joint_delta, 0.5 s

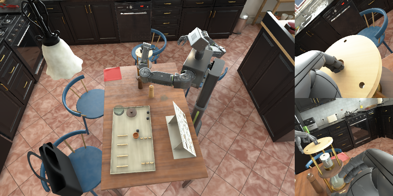R joints -49 43 67 130 120 -67 21, 301 -343 393, 8 86 -50, 100 -9 0, 27, tips 13 20 105, 18 59 106, 3 59 106, -11 60 102, -23 61 92. L joints 86 18 -79 88 71 -65 26, 555 -66 364, -1 -2 -100, -69 72 0, 65, tips 13 -2 105, 19 -78 106, 5 -80 105, -9 -36 47, -18 -35 43. Torso joints 812. Base. Camera -83 1112 1516, 27 -52 -81, -89 -46 0

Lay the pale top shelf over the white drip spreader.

Rt500500500r500499500l500500500 L491501500498496511496485t502467496i502516500m497518498r500501500l500500500 B500500500
